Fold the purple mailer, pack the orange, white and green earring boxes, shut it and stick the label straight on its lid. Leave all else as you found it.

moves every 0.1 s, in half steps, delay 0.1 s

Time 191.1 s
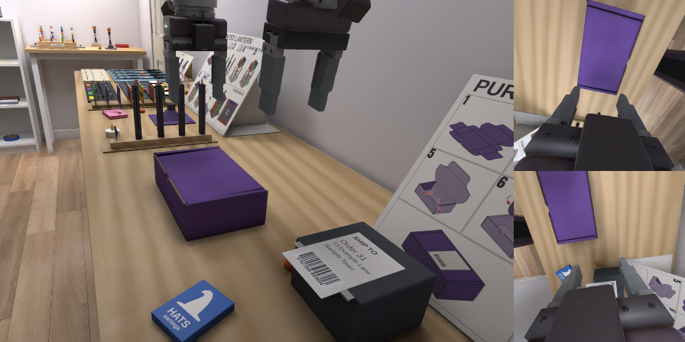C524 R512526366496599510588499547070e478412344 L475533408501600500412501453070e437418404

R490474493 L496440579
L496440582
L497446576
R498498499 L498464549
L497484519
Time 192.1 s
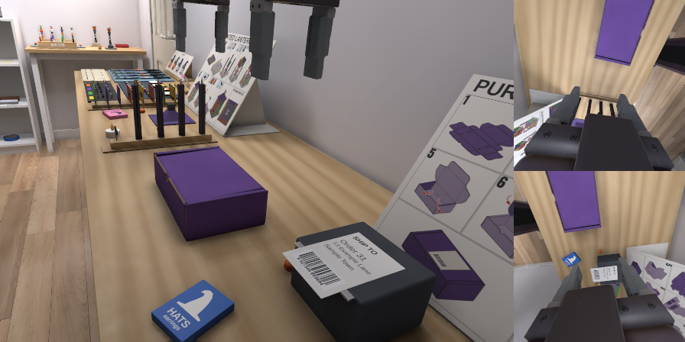C524 R510517363500600500588500548070e472405344 L474517431500600500412500453070e429409416

hold
hold
R496506498e504508502 L496506498e502512501
R498522499e504522502 L498522499e502526501
R498538499e505538503 L498538499e505540503
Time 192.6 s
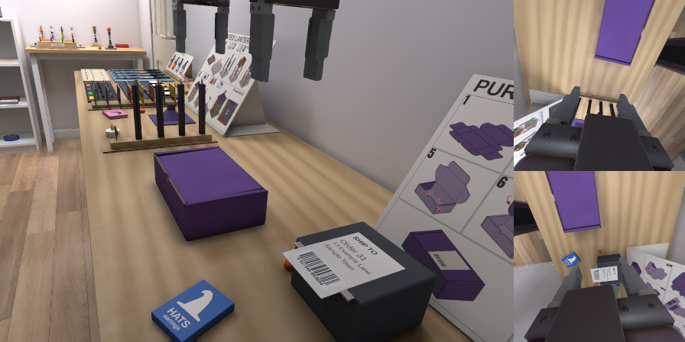C524 R510518363500600500588500548070e472405344 L474518431500600500412500453070e429409416

R497546501e504544505 L497546501e507544504
R497538501e503540504 L498538499e504540502
R497534501e501536503 L498534499e502538501
R496530498e502534501 L496530498e502536501
R496530498e502534501 L496530500e502534501
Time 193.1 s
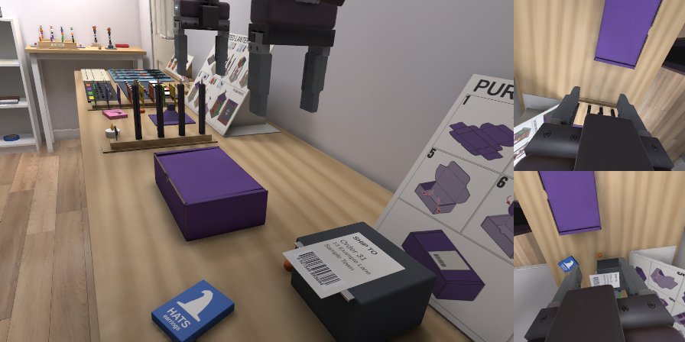C524 R510529364500600500588500548070e473415345 L474529431500600500412500453070e430419416

R498528499e500532500 L497528501e502532501
R500528500e500534500 L498530499e502534501
R500530500e500534500 L498530499e502536501
R498532499e501536503 L498532499e502536501
R496526500e497530501 L497526501e499532502
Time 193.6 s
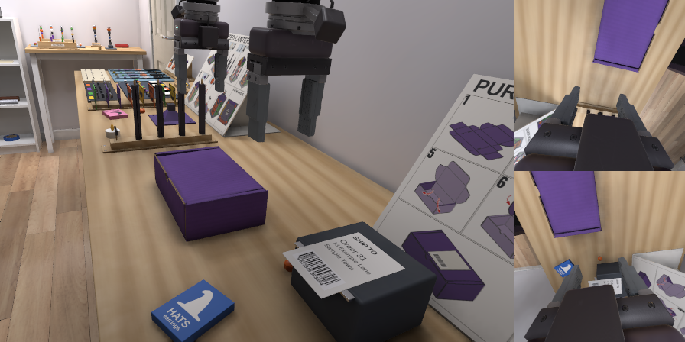C524 R510537364500600500588500548070e473424344 L474536431500600500412500453070e430427416

Re496520500 Le496522500
hold
R498498499
hold
hold
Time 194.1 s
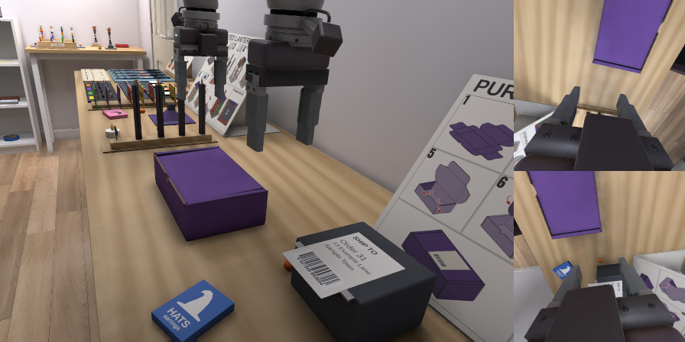C524 R510540364500600500588500548070e472427344 L474540431500600500412500453070e429431416

B499500500
B492496497
B479490493
B464483488
B454478485
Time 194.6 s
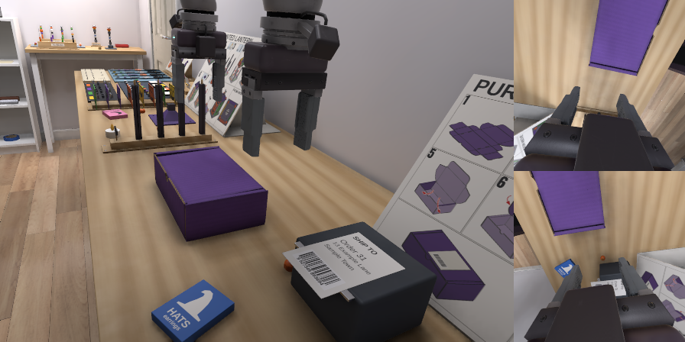C524 R508541359500600499589501546070e470427340 L472541426500600499411500454070e427431412

L493492487 B449475483
B451476484
B459480486
B472487490
B487494495
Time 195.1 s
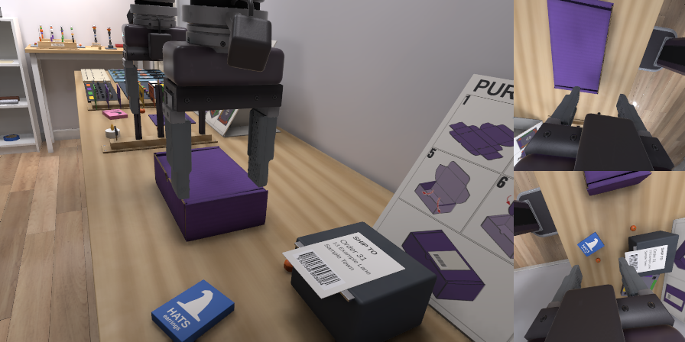C524 R492540329500600501591499542070e454428313 L460539398501600501409501459070e415432388

hold
hold
hold
hold
hold
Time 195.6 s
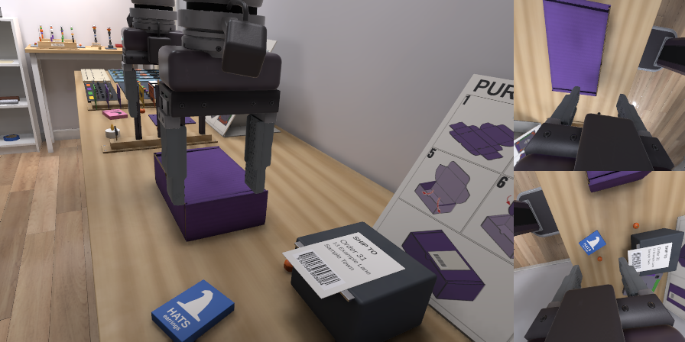C524 R491541327500600500591500541070e452428310 L460540397500600500409500460070e414432385

hold
hold
hold
hold
hold
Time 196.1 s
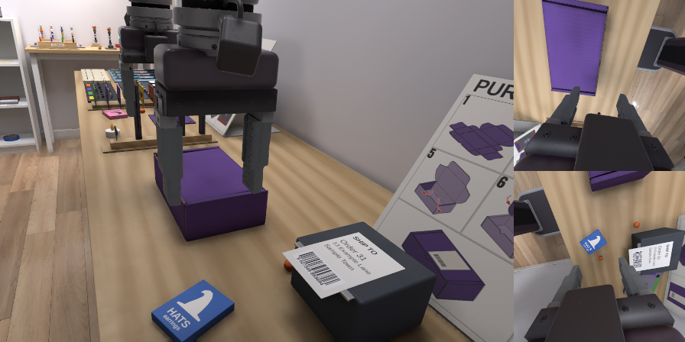C524 R491540327500600500591500541070e452428310 L460540396500600500409500460070e414432385

R496498498
R500504496502500496500
R508514493502500490500
R517524488505500485500
R523530484505498478500
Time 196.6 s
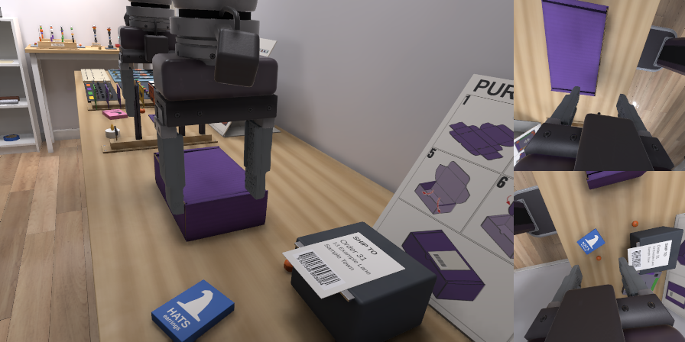C524 R492543326504600501591495541070e452428310 L460540396500600500409500460070e414431384

R524536480508498473500
R525536478510496467500
R525532478512496464500
R522526479514496460500
R517516481517496457500
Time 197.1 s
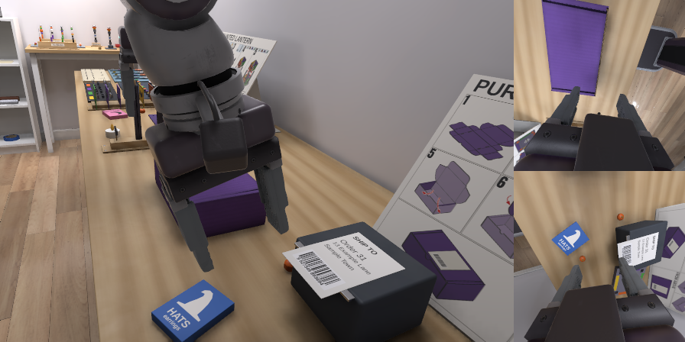C524 R499552321530595511585468542070e456432307 L460540396500600500409500460070e414431385

R509504484520496456500e525524478 Le500502500
R501492487520496456500
R495480491521496459500
R488470492521498463500
R485464495520500465500
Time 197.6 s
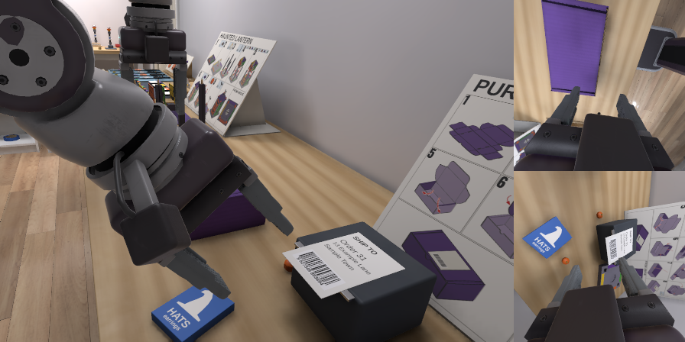C524 R501552318558577526568436536070e461439301 L460540396500600500409500460070e414432385

R485462495518502469500
R485464495516502474500
R486468496513500482500
R490478498508500488500
R495488498503500493500
